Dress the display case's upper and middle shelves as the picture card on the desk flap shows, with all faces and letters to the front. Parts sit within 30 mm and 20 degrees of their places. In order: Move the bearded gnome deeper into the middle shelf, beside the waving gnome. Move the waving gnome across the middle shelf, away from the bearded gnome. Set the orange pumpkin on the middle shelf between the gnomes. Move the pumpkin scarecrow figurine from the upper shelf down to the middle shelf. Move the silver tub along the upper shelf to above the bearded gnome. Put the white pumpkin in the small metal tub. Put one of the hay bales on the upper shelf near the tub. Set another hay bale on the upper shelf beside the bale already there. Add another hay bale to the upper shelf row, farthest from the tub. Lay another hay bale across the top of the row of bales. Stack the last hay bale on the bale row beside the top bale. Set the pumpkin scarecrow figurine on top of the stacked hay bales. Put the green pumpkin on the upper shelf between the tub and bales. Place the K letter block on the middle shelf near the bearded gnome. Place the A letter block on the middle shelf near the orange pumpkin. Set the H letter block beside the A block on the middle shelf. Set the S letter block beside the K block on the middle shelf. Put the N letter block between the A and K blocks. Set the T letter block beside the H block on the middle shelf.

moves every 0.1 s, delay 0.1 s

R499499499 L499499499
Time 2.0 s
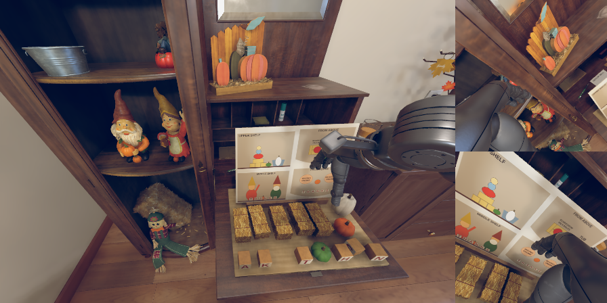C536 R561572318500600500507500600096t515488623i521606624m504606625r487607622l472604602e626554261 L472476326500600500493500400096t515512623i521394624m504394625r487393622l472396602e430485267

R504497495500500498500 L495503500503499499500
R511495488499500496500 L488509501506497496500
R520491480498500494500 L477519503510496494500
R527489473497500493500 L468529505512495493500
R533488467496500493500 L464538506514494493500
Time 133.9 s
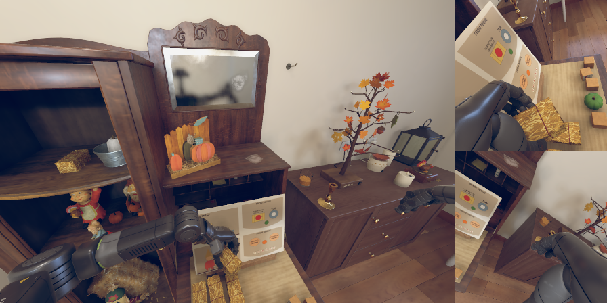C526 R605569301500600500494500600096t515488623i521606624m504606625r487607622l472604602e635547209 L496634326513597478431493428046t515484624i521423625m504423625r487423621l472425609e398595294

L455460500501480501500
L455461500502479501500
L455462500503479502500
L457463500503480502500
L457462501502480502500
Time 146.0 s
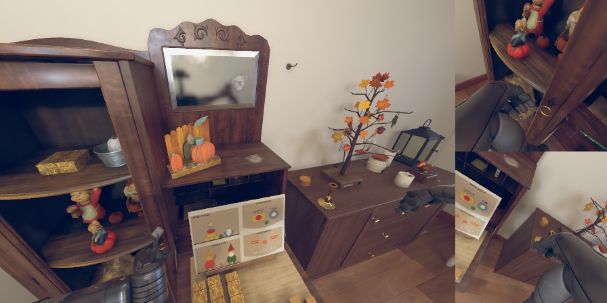C526 R605569301500600500494500600096t515488623i521606624m504606625r487607622l472604602e635547209 L443643332519572567598486488059t515491624i521416625m504417625r487416621l473413609e385605270

L541538479503490502500e560559473
L542537477502490503500e564553468
L542535475502489504500e568545465
L542533473501487504500e573538460
L539528475500486505500e576528456
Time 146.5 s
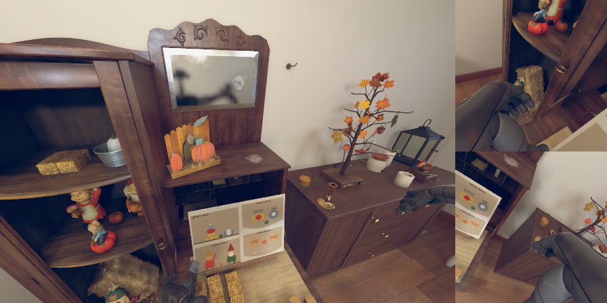C526 R605569302500600500494500600096t515488623i521606624m504606625r487607622l472604602e635547210 L465663320501569572599492507059t515491624i521416625m504417625r487416621l473413609e421636253

L534523477499486506500e574519459
L523514485498488506500e558509471
L511507493498491504500e538503483
L503502499e519500492
hold
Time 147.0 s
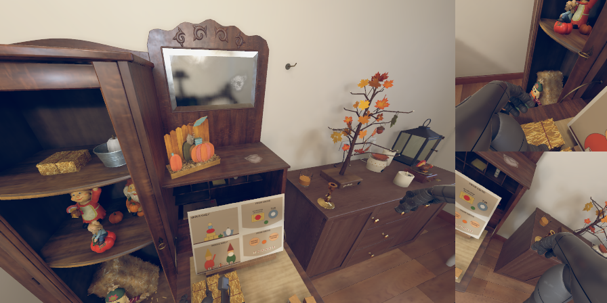C526 R605569302500600500494500600096t515488623i521606624m504606625r487607622l472604602e634547210 L474670313483571569597500524059t515491624i521416625m504417625r487416621l473413609e444641241

L499500501500500500500
hold
hold
hold
L499499502
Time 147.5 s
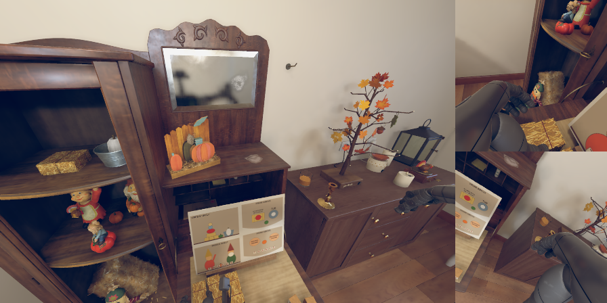C526 R605569302500600500494500600096t515488623i521606624m504606625r487607622l472604602e635547210 L474670312483571569597500525059t515491624i521416625m504417625r487416621l473413609e446641240

L498500503
hold
hold
hold
L499505501
L499511500e506500493
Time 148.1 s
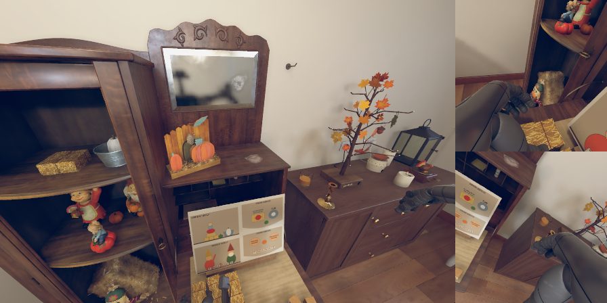C526 R605569302500600500494500600096t515488623i521606624m504606625r487607622l472604602e635547210 L474670313483571569597500524059t515491624i521416625m504417625r487416621l473413609e446641240

L499513500e508500490
L499511500e508500490
L495506500e503500491
L490503499e499500489
L485500497t500499500e497500484
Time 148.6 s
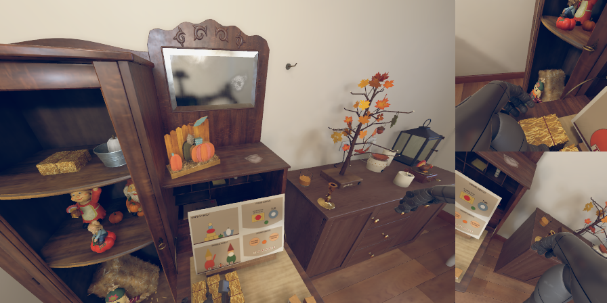C526 R605569302500600500494500600096t515488623i521606624m504606625r487607622l472604602e634547210 L473675313483571569597500525060t515491624i521416625m504417625r487416621l473413609e448641236

L483500496e497499482
L487500498e499499487
L494500500
L501502504t499498500
L504502506
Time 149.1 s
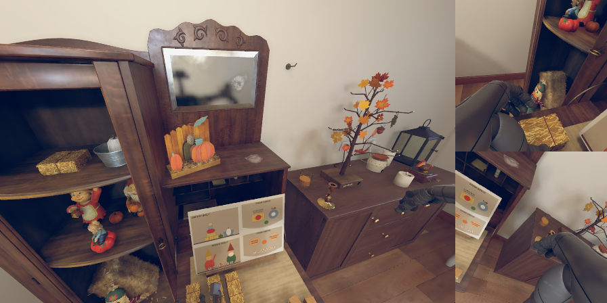C526 R605569302500600500494500600096t515488623i521606624m504606625r487607622l472604602e635547210 L468675312483571569597500524059t516491624i521416625m504417625r487416621l473413609e447641230

L503502506
L501501503
Lt500501500
hold
hold
L499503502
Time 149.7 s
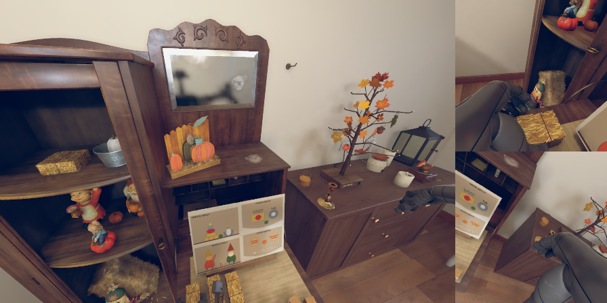C526 R605569302500600500494500600096t515488623i521606624m504606625r487607622l472604602e635547210 L469676313483571569597500524059t515490624i521416625m504417625r487416621l473413609e448641231

L499506503
L499507503
L499506503
L499504502
L499502502
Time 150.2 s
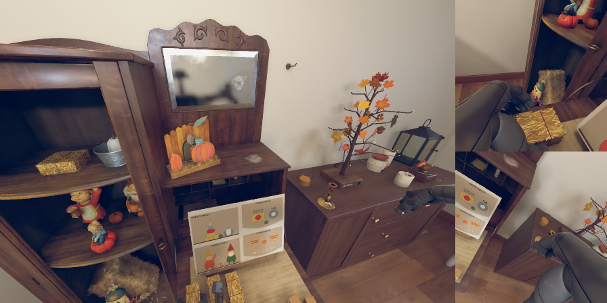C526 R605569302500600500494500600096t515488623i521606624m504606625r487607622l472604602e635547210 L469678314483570569597500524059t515490624i521416625m504417625r487416621l473413609e448641232

hold
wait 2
Lt500495500i500506500m500505500r501506500l500505500
Lt500489500i500512500m500511500r501511500l500511500
Lt500496500i500502500m500501500r500505500l499506500
Lt501492499i499503500m500501500r500504500l499504500
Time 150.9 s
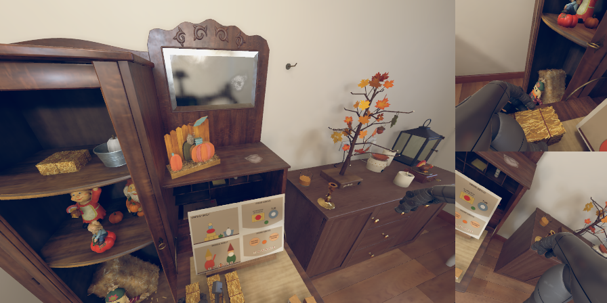C526 R605569302500600500494500600096t515488623i521606624m504606625r487607622l472604602e635547210 L469679314483571569597500524049t515486625i521422625m504422625r488422621l473419609e448641232

Lt501486498i499505499m500501499r500501500
Lt501486498i500507499m500503499r500502500
Lt500486498i500509499m500505499r500503500l500502500
Ll500503500
L499495501
L499487501r500503499
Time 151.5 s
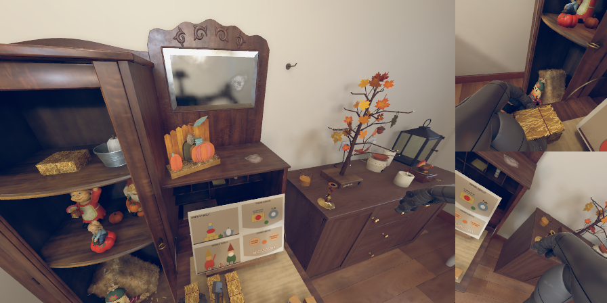C526 R605569302500600500494500600096t515488623i521606624m504606625r487607622l472604602e635547210 L469679314483571569597500524045t516483624i521423625m504423625r487424622l472424609e448641232

L499479500t500485498l501500500
L499476500
L499477501e499500503
L499480501
L499486501
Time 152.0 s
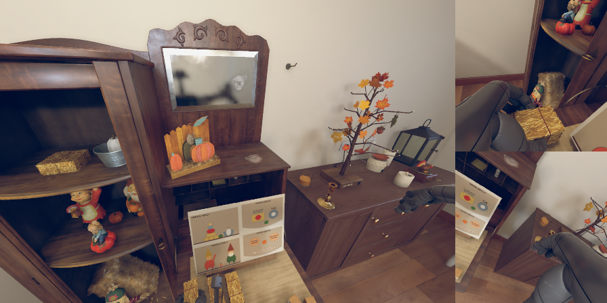C526 R605569302500600500494500600096t515488623i521606624m504606625r487607622l472604602e635547210 L469669314483571569597500524045t516483625i521423625m503423625r487424621l473425609e448641232

hold
Lt499485497m501503500
hold
hold
L496490503497503499500e500500497
